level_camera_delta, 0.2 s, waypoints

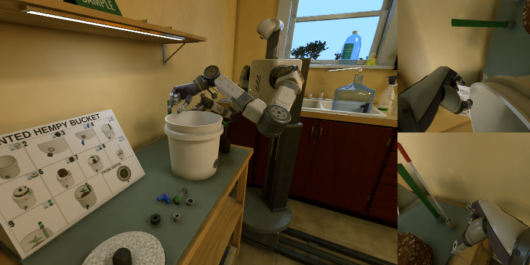R -85 363 1172, -20 62 -76, -97 -4 22, 72, tips 15 -12 123, 16 105 124, 6 44 75, -10 40 66, -21 39 60. L -104 196 832, -46 65 -60, 80 0 -61, 25, tips 15 -19 124, 15 -75 126, 6 -43 74, -10 -40 66, -21 -39 60. Base. Camera 456, 0 34 94, 100 -1 0

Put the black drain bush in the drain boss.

R500500500500500500499t500500500i500500500m500500500r500500500l500499500 L501515500500500500495t500497500i500506500m500500500r500500500l500500500 B500500500
